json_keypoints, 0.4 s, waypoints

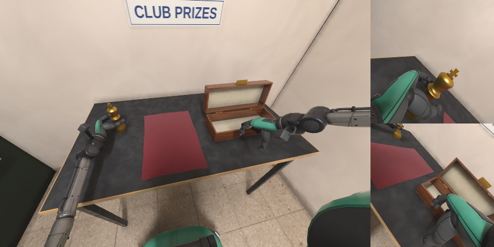R 402 -364 105, 0 0 -100, 94 34 0, 78, tips 15 0 124, 24 93 126, 6 93 125, -10 40 66, -22 39 59. L 667 219 79, 69 -71 -17, -72 -70 -1, 45, tips 15 -16 124, 24 -77 126, 6 -76 125, -10 -40 66, -21 -39 60. Base. Camera 139 -17 518, 69 -16 -70, -19 -98 2
{"right": {"points": [402.5, -364.4, 225.5, 356.5, -381.3, 105.5, 448.5, -347.6, 105.5], "thumb": [15.1, 0.3, 124.3], "index": [23.5, 93.5, 125.5], "middle": [6.0, 93.0, 125.3], "ring": [-10.1, 40.4, 65.9], "little": [-21.7, 39.1, 59.4]}, "left": {"points": [584.7, 303.8, 100.1, 643.5, 196.3, 78.9, 690.4, 241.7, 79.3], "thumb": [15.3, -15.9, 124.4], "index": [23.6, -76.7, 125.6], "middle": [6.0, -75.7, 125.4], "ring": [-9.9, -40.1, 66.5], "little": [-21.0, -39.0, 59.8]}, "base": [0.0, 0.0, 0.000]}

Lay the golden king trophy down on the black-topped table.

{"right": {"points": [402.4, -364.4, 225.6, 356.2, -381.4, 105.6, 448.6, -347.6, 105.6], "thumb": [15.1, -0.5, 124.6], "middle": [6.0, 93.2, 125.3], "ring": [-10.2, 40.8, 66.0], "little": [-21.5, 39.1, 59.4]}, "left": {"points": [588.4, 299.0, 98.9, 653.1, 196.8, 77.7, 689.8, 233.1, 78.0], "thumb": [15.4, -22.2, 124.4], "index": [23.6, -67.5, 125.6], "middle": [5.9, -67.6, 125.4], "ring": [-10.0, -40.9, 66.1], "little": [-21.5, -39.0, 59.6]}, "base": [0.0, -0.1, 0.000]}
